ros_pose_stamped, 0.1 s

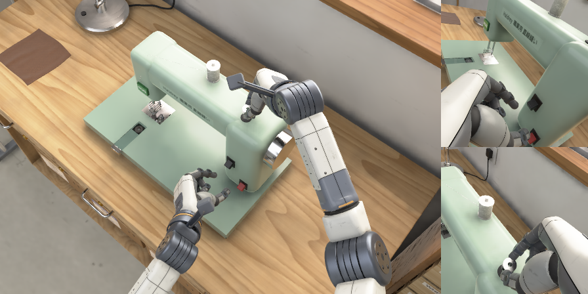R 662 -128 306, 6 33 -94, 98 -21 -1, 7, tips 16 31 124, 15 62 126, 6 44 67, -10 42 60, -22 41 54. L 567 -58 161, 43 -70 -57, -85 -53 0, 18, tips 15 -24 124, 15 -70 126, 6 -43 75, -10 -40 66, -21 -39 59. Camera 122 -25 1101, 49 -4 -87, -8 -100 0
right_pose: {position: {x: 0.6617, y: -0.1284, z: 0.3062}, orientation: {x: -0.768, y: -0.617, z: -0.132, w: 0.111}}
right_gripper: {position: 0.0066}
right_thumb: {thumb_x: 0.0157, thumb_y: 0.0311, thumb_z: 0.1245}
right_index: {index_x: 0.0153, index_y: 0.0616, index_z: 0.1259}
right_middle: {middle_x: 0.0063, middle_y: 0.0438, middle_z: 0.0665}
right_ring: {ring_x: -0.0099, ring_y: 0.0417, ring_z: 0.0597}
right_little: {little_x: -0.0218, little_y: 0.0405, little_z: 0.0536}
left_pose: {position: {x: 0.5674, y: -0.0578, z: 0.1608}, orientation: {x: 0.774, y: -0.433, z: 0.404, w: 0.224}}
left_gripper: {position: 0.0184}
left_thumb: {thumb_x: 0.0151, thumb_y: -0.0235, thumb_z: 0.1243}
left_index: {index_x: 0.0153, index_y: -0.0703, index_z: 0.1257}
left_middle: {middle_x: 0.0064, middle_y: -0.0435, middle_z: 0.0746}
left_ring: {ring_x: -0.0097, ring_y: -0.0403, ring_z: 0.0657}
left_little: {little_x: -0.0207, little_y: -0.0387, little_z: 0.0594}

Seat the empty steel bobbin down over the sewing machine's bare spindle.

right_pose: {position: {x: 0.6618, y: -0.1274, z: 0.3012}, orientation: {x: -0.768, y: -0.617, z: -0.132, w: 0.111}}
right_gripper: {position: 0.0000}
right_thumb: {thumb_x: 0.0164, thumb_y: 0.0354, thumb_z: 0.1233}
right_index: {index_x: 0.0158, index_y: 0.0567, index_z: 0.1246}
right_middle: {middle_x: 0.0062, middle_y: 0.0443, middle_z: 0.0660}
right_ring: {ring_x: -0.0100, ring_y: 0.0417, ring_z: 0.0598}
right_little: {little_x: -0.0215, little_y: 0.0405, little_z: 0.0536}
left_pose: {position: {x: 0.5673, y: -0.0577, z: 0.1607}, orientation: {x: 0.774, y: -0.433, z: 0.404, w: 0.224}}
left_thumb: {thumb_x: 0.0153, thumb_y: -0.0234, thumb_z: 0.1243}
left_index: {index_x: 0.0147, index_y: -0.0706, index_z: 0.1251}
left_middle: {middle_x: 0.0070, middle_y: -0.0435, middle_z: 0.0740}
left_ring: {ring_x: -0.0097, ring_y: -0.0404, ring_z: 0.0654}
left_little: {little_x: -0.0204, little_y: -0.0387, little_z: 0.0596}
